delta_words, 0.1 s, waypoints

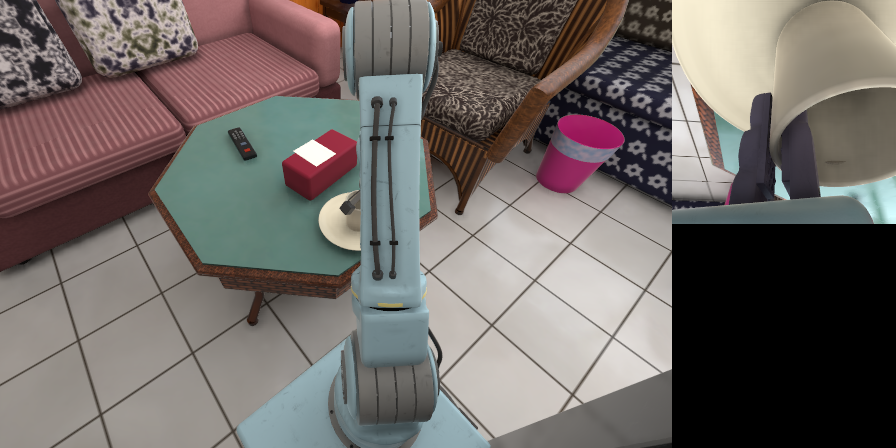R 88 623 568, -1 100 0, -85 -1 53, 5. Base. Camera 1160, 0 76 65, 100 0 0

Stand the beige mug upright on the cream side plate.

R left 3 up 7 away 1 tipright 1 open 19 B500500500
